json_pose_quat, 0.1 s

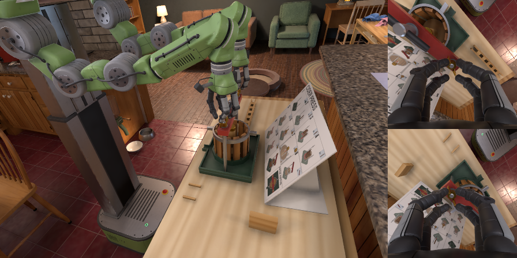R 634 -77 293, 0 0 -100, -77 63 0, 12, tips 19 -14 146, 18 14 146, -18 14 146, -18 -14 146. L 635 145 293, 0 0 -100, -65 76 0, 11, tips 19 14 147, 18 -14 147, -18 -14 147, -18 14 147. Base. Camera 787 -650 668, -34 74 -58, 93 35 -11
{"right": {"position": [0.634, -0.077, 0.293], "rotation": [0.001, 0.428, -0.904, -0.002], "gripper": 0.012, "thumb": [0.019, -0.014, 0.146], "index": [0.018, 0.014, 0.146], "middle": [-0.018, 0.014, 0.146], "ring": [-0.018, -0.014, 0.146]}, "left": {"position": [0.635, 0.145, 0.293], "rotation": [0.001, 0.348, -0.937, 0.002], "gripper": 0.011, "thumb": [0.019, 0.014, 0.147], "index": [0.018, -0.014, 0.147], "middle": [-0.018, -0.014, 0.147], "ring": [-0.018, 0.014, 0.147]}, "base": [0.000, 0.000, 0.000]}

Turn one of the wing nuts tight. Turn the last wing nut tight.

{"right": {"position": [0.633, -0.077, 0.288], "rotation": [-0.002, 0.593, -0.805, -0.001]}, "left": {"position": [0.636, 0.145, 0.288], "rotation": [0.001, 0.521, -0.854, 0.001], "index": [0.018, -0.013, 0.146]}}
